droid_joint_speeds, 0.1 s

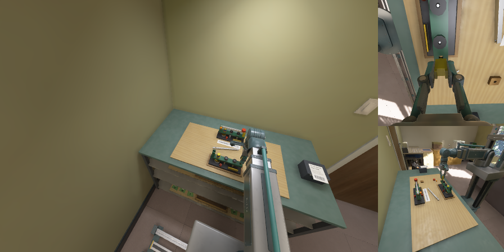R joints -5 92 31 31 0 -92 -86, 569 45 132, 0 0 -100, 100 1 0, 21. Torso joints 629. Base. Camera 32 201 844, 68 27 -69, 37 -93 0

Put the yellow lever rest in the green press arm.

[0.00, -0.03, 0.000, 0.000, 0.00, 0.03, 0.00, 1.00, 0.000, 0.000, 0.000, 0.00]
